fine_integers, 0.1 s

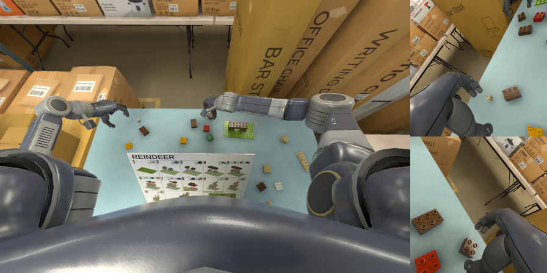R 537 -28 831, -1 0 -100, 88 48 0, 60, tips 15 9 124, 24 84 126, 6 85 125, -10 40 66, -22 39 60. L 443 400 913, 0 0 -100, -82 57 0, 60, tips 15 -9 124, 24 -84 126, 6 -84 125, -10 -40 66, -22 -39 59. Base. Head 0 66. Camera 93 1 1509, 40 0 -91, 0 -100 0
53726,-2786,83084,-16041,-26961,46,6032,1518,920,12441,2388,8443,12574,637,8462,12548,-1007,4017,6600,-2153,3932,5987,44292,40006,91290,14538,-27824,-44,6021,1467,-914,12444,2422,-8424,12554,645,-8448,12548,-1007,-4042,6611,-2161,-3881,5941,0,0,0,-2,11516

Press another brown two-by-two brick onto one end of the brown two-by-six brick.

53706,-2805,83085,-16071,-26940,29,6022,1541,948,12441,2385,8461,12574,633,8474,12547,-1009,4021,6617,-2127,3934,5989,44304,40026,91285,14538,-27825,-48,6020,1465,-943,12444,2418,-8371,12548,636,-8434,12538,-1011,-4046,6555,-2135,-3884,5948,6,1,2,-4,11512
